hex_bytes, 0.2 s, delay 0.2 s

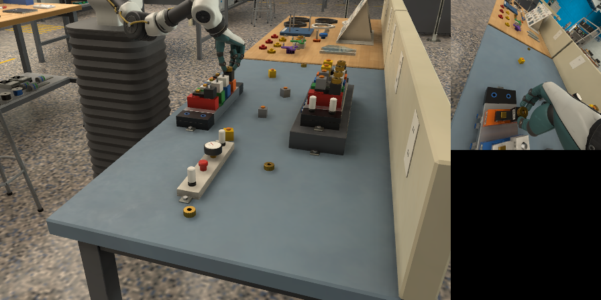R 8 364 1316, 0 100 0, 75 0 67, 19, tips 15 29 124, 24 64 125, 6 64 125, -10 40 65, -21 39 59. Base. Camera 479, 0 46 89, 100 1 0

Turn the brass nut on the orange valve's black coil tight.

7FC802801803802BB0F6C8008008007FE7F17FF8047EE7FA8008007ED80880D7E2800800800
